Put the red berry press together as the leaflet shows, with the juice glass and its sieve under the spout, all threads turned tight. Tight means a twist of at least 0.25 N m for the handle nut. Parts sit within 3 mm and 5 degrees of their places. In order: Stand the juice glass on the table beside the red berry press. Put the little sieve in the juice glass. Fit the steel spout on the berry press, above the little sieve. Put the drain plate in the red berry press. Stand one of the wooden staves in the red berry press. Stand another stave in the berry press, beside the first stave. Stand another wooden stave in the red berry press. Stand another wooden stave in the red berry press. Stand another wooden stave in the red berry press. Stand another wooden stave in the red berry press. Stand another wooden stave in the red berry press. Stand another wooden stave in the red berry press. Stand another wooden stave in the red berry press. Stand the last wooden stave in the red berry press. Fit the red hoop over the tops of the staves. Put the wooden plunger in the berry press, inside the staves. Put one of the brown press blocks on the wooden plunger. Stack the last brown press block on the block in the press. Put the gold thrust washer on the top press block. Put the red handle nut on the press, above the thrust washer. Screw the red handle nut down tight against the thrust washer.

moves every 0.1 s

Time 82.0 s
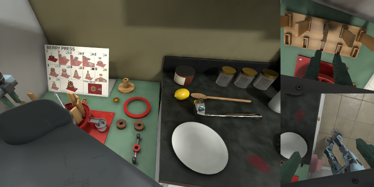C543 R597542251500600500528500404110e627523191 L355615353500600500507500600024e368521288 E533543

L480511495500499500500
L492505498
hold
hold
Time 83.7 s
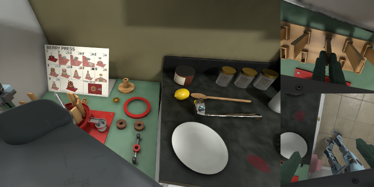C543 R597542251500600500528500404110e627523191 L349626352500600499505501600008e368527291 E533543

L500488500
L502475499
L515471496501501500500e499481484
L529474492
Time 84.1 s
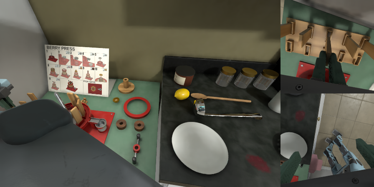C543 R597542251500600500528500404110e627523191 L354616351499600500506500600008e368522287 E533543

L538478489500502500500
L542482488
L544483488499502499500
L545484488499502499500
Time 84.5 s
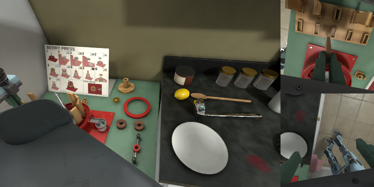C543 R597542251500600500528500404110e627523191 L372608345499600500509501600008e370511281 E533543

L544484488500502499500
L544484488500502499500
L544484488e506487493
L543484488499502500500e505489495
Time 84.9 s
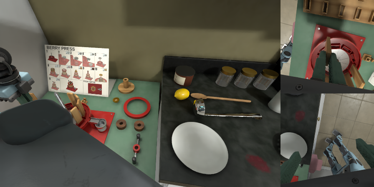C543 R597542251500600500528500404110e627522191 L391601339499600500512500599008e373503278 E533543

L544483488
L542484488500502499500
L534488490
L525491493
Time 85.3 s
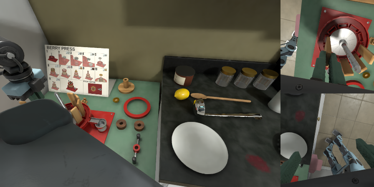C543 R597542252500600500528500404110e627523191 L408594334499600500514500599008e376499277 E533543

L513496497
L504499499500501500500
hold
hold
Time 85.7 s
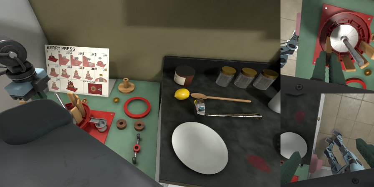C543 R597542252500600500528500404110e627523191 L410594334499600500515501599008e377498277 E533543

L500511500
L499523500
L499529500
L499529500
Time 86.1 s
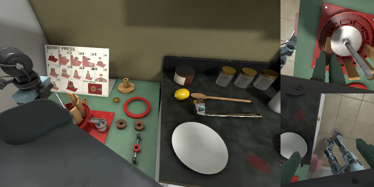C543 R597542252500600500528500404110e627523191 L410604334499600499515501599008e376501282 E533543

L499524499500500500500
L500518499
L500514500
L500513500
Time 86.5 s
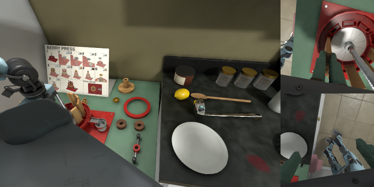C543 R597542252500600500528500404110e627523191 L409612334499600500515500599008e376505287 E533543

L500508500
L500503500
hold
hold
L499502500499500500516
